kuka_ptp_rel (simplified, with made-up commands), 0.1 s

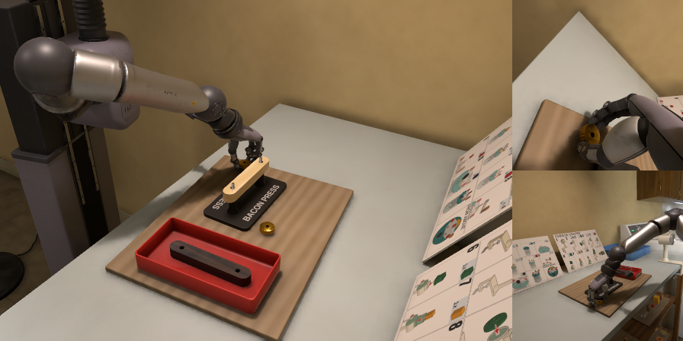R joints 142 49 34 122 -68 -28 0, 446 -80 25, 0 0 -100, 61 79 0, 23, tips 13 20 104, 20 55 105, 6 56 105, -8 34 54. Torso joints 666. Base. Camera 682 -906 559, -21 81 -54, 97 26 3

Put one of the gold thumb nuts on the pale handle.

PTP_REL {A1 0.06, A2 -0.03, A3 0.07, A4 -0.02, A5 0.12, A6 -0.08, A7 -0.01}
GRIP(7.0)
SET_thumb({thumb_x -0.1, thumb_y -1.2, thumb_z 0.4})
